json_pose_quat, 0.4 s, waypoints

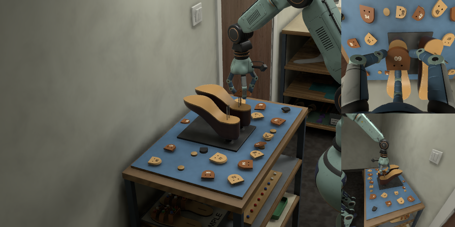R 450 -175 194, -4 0 -100, 52 86 -2, 54, tips 0 -36 146, 31 17 146, -30 17 146. Base. Camera -193 1382 1001, 48 -75 -47, -86 -50 -7
{"arm": {"position": [0.450, -0.175, 0.194], "rotation": [0.020, -0.269, -0.963, 0.003], "gripper": 0.054, "thumb": [0.000, -0.036, 0.146], "index": [0.031, 0.017, 0.146], "middle": [-0.030, 0.017, 0.146]}, "base": [0.000, 0.000, 0.000]}

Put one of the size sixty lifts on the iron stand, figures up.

{"arm": {"position": [0.450, -0.175, 0.191], "rotation": [0.019, -0.269, -0.963, 0.003], "gripper": 0.040, "thumb": [0.000, -0.027, 0.144], "index": [0.018, 0.010, 0.142], "middle": [-0.018, 0.010, 0.142]}}
